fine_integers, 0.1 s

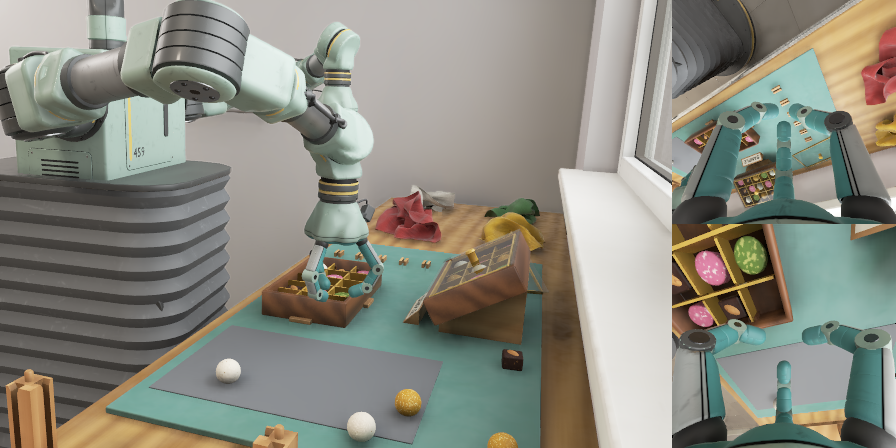R 478 -123 67, -1 0 -100, 65 -76 0, 45, tips 0 -30 133, 26 15 133, -27 15 133. L 362 346 230, 1 0 -100, 8 100 0, 15, tips 0 15 147, 14 -8 147, -13 -8 147. Base. Camera 676 -999 384, -22 95 -22, 97 23 4
47807,-12339,6710,-29427,-10910,71,4473,0,-3038,13256,2611,1489,13275,-2652,1538,13291,36241,34647,22990,1287,31327,-56,1500,0,1532,14683,1362,-781,14668,-1336,-783,14710,0,0,0

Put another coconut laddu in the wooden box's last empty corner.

49980,-18786,6695,-29460,-10912,92,4480,0,-3036,13257,2625,1487,13267,-2657,1551,13282,36237,34665,22978,1283,31331,-40,1517,0,1612,14682,1283,-724,14672,-1261,-728,14715,4,13,3
